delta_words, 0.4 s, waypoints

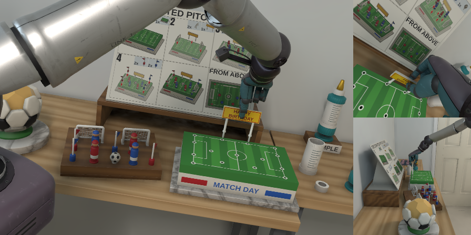R 230 379 957, -1 100 4, 12 -4 99, 0, tips 15 38 124, 16 54 125, 6 45 63, -10 43 56, -22 42 51. Camera 540, 6 40 91, 99 -15 0

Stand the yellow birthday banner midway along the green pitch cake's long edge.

R left 1 down 10 tipaway 0t502510497i502490496m500500500r500500500l500500500
